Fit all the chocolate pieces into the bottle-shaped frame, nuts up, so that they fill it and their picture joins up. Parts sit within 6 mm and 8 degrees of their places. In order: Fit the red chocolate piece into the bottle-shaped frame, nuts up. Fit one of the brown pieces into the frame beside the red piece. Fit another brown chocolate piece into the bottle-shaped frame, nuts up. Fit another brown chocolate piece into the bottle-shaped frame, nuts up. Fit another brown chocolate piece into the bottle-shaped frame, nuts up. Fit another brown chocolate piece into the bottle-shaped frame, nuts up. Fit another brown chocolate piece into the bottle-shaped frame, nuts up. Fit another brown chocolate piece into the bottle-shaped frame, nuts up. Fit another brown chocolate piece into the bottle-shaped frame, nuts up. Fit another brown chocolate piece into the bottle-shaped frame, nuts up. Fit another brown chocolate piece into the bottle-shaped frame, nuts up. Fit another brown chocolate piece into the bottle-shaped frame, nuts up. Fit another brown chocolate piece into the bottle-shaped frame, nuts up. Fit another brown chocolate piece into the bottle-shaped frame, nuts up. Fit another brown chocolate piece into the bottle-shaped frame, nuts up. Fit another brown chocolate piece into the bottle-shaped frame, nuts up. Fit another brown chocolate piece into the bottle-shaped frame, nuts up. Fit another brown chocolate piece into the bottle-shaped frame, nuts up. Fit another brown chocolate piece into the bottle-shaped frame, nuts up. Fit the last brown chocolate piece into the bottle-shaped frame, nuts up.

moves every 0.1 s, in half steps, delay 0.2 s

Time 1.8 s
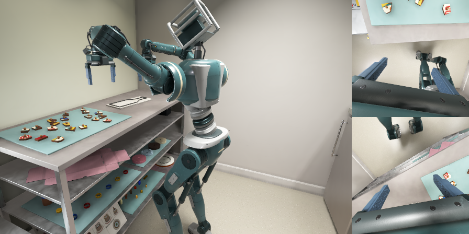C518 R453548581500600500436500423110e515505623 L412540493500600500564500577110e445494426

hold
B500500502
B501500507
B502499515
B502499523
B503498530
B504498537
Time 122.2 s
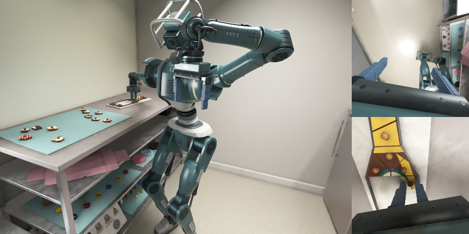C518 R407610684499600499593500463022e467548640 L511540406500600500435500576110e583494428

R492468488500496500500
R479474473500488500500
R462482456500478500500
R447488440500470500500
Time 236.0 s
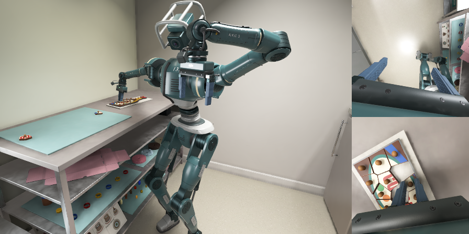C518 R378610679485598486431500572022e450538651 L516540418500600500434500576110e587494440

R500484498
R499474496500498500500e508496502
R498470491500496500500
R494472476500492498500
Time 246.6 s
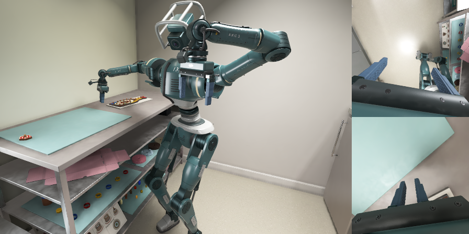C518 R356599619489599491440500580022e433533645 L516540418500600500434500576110e587494440

R462500393495494507500
R463500391495494507500
R461500390495494507500
R460500392495494507500
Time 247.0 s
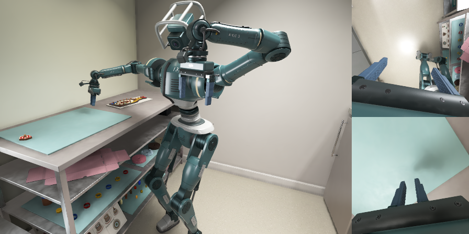C518 R347599596485598486436501577022e422534639 L516540418500600500434500576110e587494440

R460502392493494507500
R462504393493494507500
R462504393493494507500
R462502393495494507500e450502435
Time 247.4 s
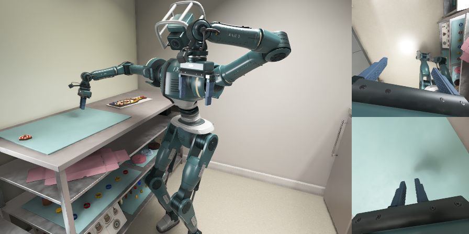C518 R339600573481596481433501574022e410536627 L516540418500600500434500576110e587494440

R462504393495494507500e453498429
R463504391492494509500
R462506393493494507500
R462506393493494507500
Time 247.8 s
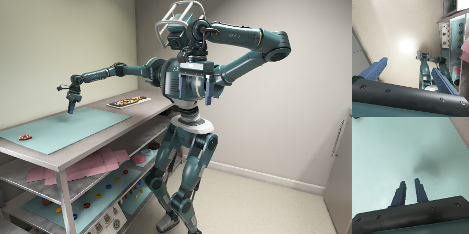C518 R330600550477594476429501571022e399536612 L516540418500600500434500576110e587494440

R465506399495494507500
R470506413495496505500
R478504436495498503500
R485502460497498504500
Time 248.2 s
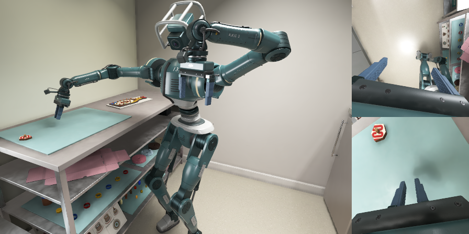C518 R322602529475592471427501568022e392539594 L516540418500600500434500576110e587494440

R491500482
R497500493
hold
hold
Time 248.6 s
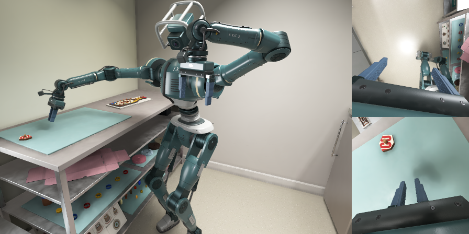C518 R320602524473591470426501567022e391540589 L516540418500600500435500576110e587494440

hold
B504502500
B515507500
B529514500
B541521500
B548525500
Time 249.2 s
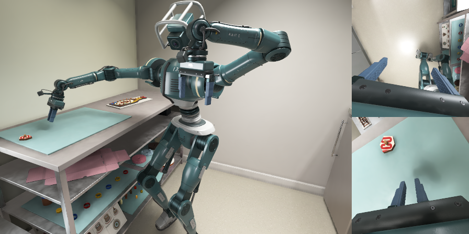C518 R319602520473591469426501567022e388540583 L515539415500600500435500576110e585494434

B550525500
B548523500
B540520500
B529514500
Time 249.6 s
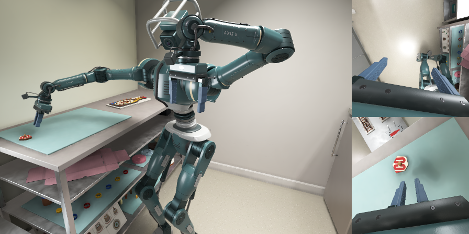C518 R310602499473591470426501567022e380540562 L506540393500600500434500576110e576494413

B514507500
hold
hold
hold
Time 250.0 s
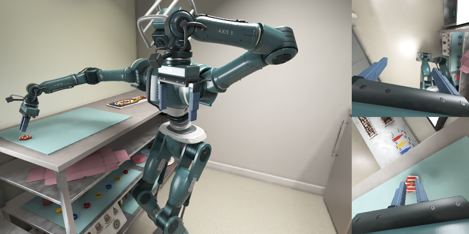C518 R305602487474592470426501567022e376540553 L501540382500600501434500576110e572494404

hold
hold
hold
R500514500
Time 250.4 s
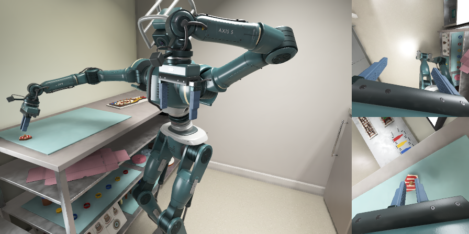C518 R306602488473591470426501567022e376540554 L501540383500600500434500576110e573494405

R500528498
R500536498
R500532500
R500522500
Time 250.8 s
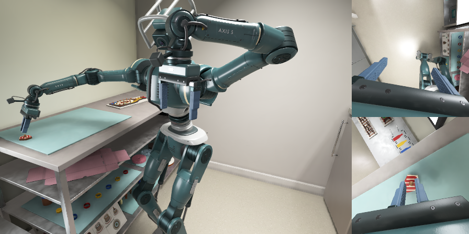C518 R306606488473591470426501567022e376542553 L501540383500600500434500576110e573494405

R500512500
hold
hold
R500500500500500500487
